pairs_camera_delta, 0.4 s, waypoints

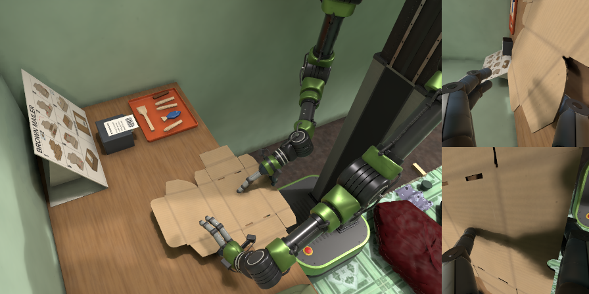R 127 151 1247, -42 73 54, 78 -1 63, 126, tips 0 -76 144, 12 71 146, -12 71 147. L -39 259 1034, -68 -46 58, 7 74 67, 78, tips 0 48 146, 12 -47 147, -12 -47 147. Base. Camera 1019, 5 -65 -76

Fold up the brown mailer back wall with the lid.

R: position x=+0 y=+6 z=+10 rotation rx=+1.4 ry=+1.7 rz=-1.3 grip=-11 thumb thumb_x=+0 thumb_y=+15 thumb_z=+5 index index_x=+0 index_y=+0 index_z=+0 middle middle_x=+0 middle_y=+0 middle_z=+0 | L: position x=+30 y=-36 z=-17 rotation rx=-5.7 ry=-6.0 rz=+12.9 grip=-2 thumb thumb_x=+0 thumb_y=-2 thumb_z=+0 index index_x=+0 index_y=+0 index_z=+0 middle middle_x=+0 middle_y=+0 middle_z=+0 | base forward=+0 left=+0 turn_left=+0.0
